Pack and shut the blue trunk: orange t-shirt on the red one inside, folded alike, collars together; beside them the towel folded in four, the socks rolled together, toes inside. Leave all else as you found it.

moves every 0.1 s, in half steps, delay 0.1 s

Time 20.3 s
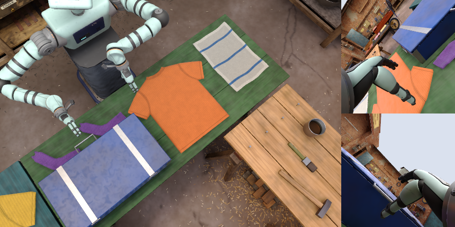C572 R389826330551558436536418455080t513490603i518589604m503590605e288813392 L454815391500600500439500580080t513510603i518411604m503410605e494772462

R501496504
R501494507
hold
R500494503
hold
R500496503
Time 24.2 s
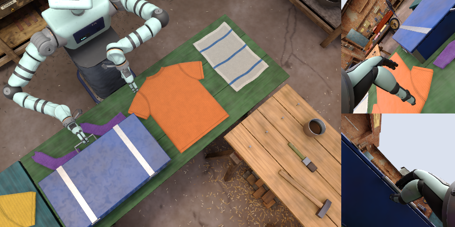C572 R398835320551558436536418455013t513527605i518552605m504554605e298824386 L454815391500600500439500580080t513510603i518411604m503410605e494772462

Rt500505500i500495500m500496500
Rt500505500i500495500m500496500
Rt500505500i500494500m500496500
Rt500505500m500496500
Ri500497500m500495501
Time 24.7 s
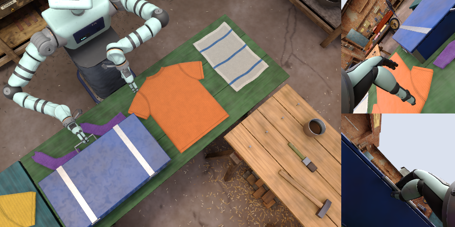C572 R398835320551558436536418455001t513533605i518545606m504548605e298824386 L454815391500600500439500580080t513510603i518411604m503410605e494772462

Rt500500499i500498499m500495500
Rt501508497i499492497m500499499
Rt502517493i498486494m500498497
Rt503525489i498481492m500496497
Rt503526488i498481491m500496497
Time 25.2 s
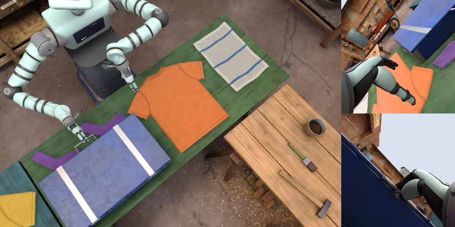C572 R398835320551558436536418455000t513534605i517545606m504543604e298824386 L454815391500600500439500580080t513510603i518411604m503410605e494772462

hold
hold
Rt503523489
hold
hold
hold
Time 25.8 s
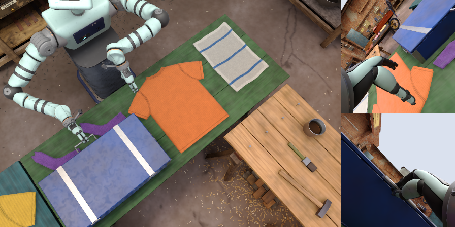C572 R398836320551558436536418455000t513537604i519543606m503541602e298824386 L454815391500600501439500580080t513510603i518411604m503410605e494772462

R500490503
R501486502
R501482502
R501478502
R501472502
R501464502
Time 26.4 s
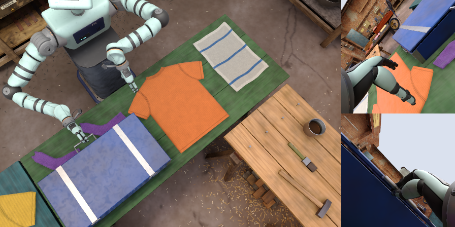C572 R398833320551558436536418455000t513536604i519543606m503540602e298823386 L454815391500600500439500580080t513510603i518411604m503410605e494772462

R501458502501500502500
R503454500e501458483
R504450499e504456483
R504446499501500502500
R506444498
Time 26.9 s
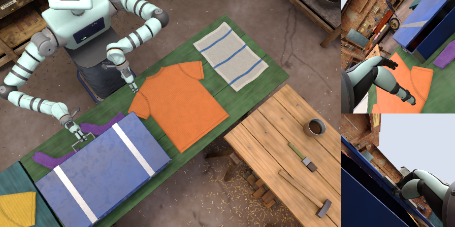C572 R399823319551558437536419454000t513537604i519543606m503540602e298813382 L454815391500600501439500580080t513510603i518411604m503410605e494772462

R507446496
R508442494
R509440492501498502500
R509440492
R511440491501500502500
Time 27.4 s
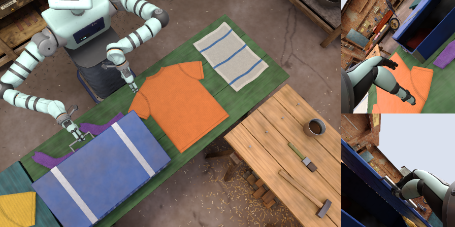C572 R401809316550560438537420453000t513537604i519543606m503540602e300802379 L454815391500600501439500580080t513510603i518411604m503410605e494772462

R512442490
R512442490
R513442487500500503500
R514442486
R516442484500500500500
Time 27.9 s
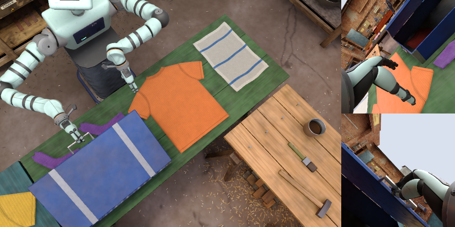C572 R405795312549562438538421452000t513537604i519543606m503540602e304794376 L454815391500600501439500580080t513510603i518411604m503410605e494772462

R517444483e534480482
R517444483501498502500e533482483
R519444482e539490481
R520446480500500500500e541490481
R520448480500500500500e544486481
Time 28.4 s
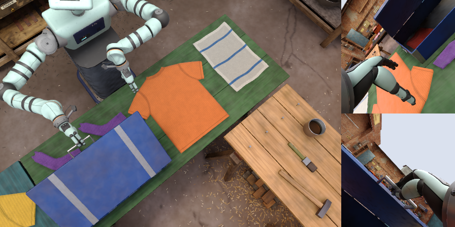C572 R410782305549563440540422451000t513537604i519543606m503540602e312790371 L454816391500600501439500580080t513510603i518411604m503410605e494772462

R522448479e547488481 L500496506
R522450479500500500500e550490482
R522450476e550486484
R523452478498500501500
R522454479500500503500
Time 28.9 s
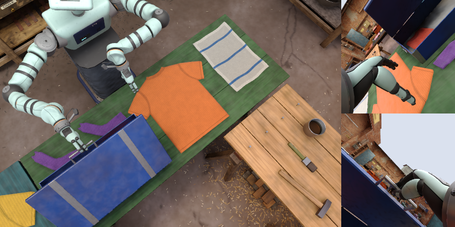C572 R416771297548564440540423450000t513537604i519543606m503540602e324786367 L454816391500600501439500580080t513510603i518411604m503410605e494772462

R520460483
R515466487
R512472493
R506478500
hold
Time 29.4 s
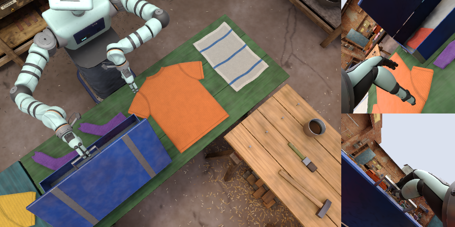C572 R422763290547565441541424449000t513537604i519543606m503540602e334782365 L454816391500600501439500580080t513510603i518411604m503410605e494772462

hold
hold
hold
R496488514 B501500500
R494488515t504522489i497482491 B503500500
R493488516 B504500500
